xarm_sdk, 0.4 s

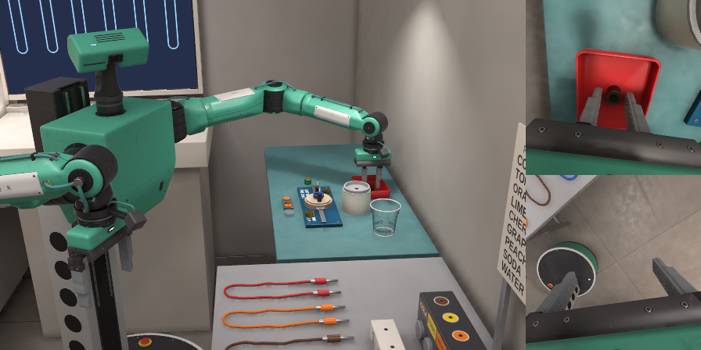R 424 -549 256, 0 0 -100, 0 -100 0, 110. L 655 538 29, 0 0 -100, -91 -41 0, 33. Base. Camera 1022 -1252 812, -36 85 -38, 92 38 -2
right.set_servo_cartesian([423.6, -548.8, 255.6, -180.0, 0.1, -0.1])
right.set_gripper_position(850)
left.set_servo_cartesian([654.9, 538.1, 29.2, 180.0, 0.2, -65.8])
left.set_gripper_position(254)
base.move(0.0, 0.0, 0.0)

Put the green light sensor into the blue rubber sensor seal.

right.set_servo_cartesian([424.0, -548.7, 255.5, -180.0, 0.0, -0.1])
left.set_servo_cartesian([654.3, 538.8, 38.9, 179.9, 0.3, -65.9])
base.move(0.0, 0.1, 0.0)
